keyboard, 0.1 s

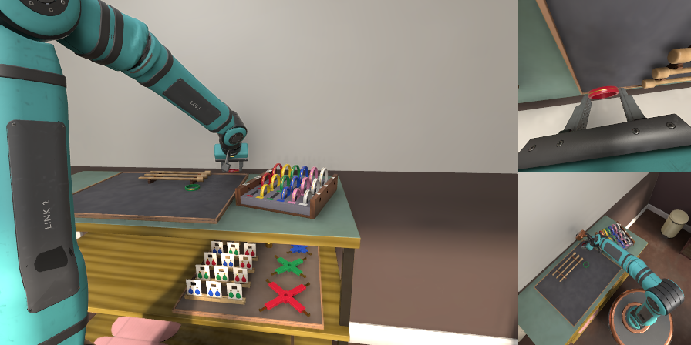R -106 260 1014, -7 73 68, -100 -1 -9, 50. Camera 314, -1 27 96, 100 3 0

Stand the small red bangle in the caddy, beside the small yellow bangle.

> d5 r4 s11 k3 e2 x2
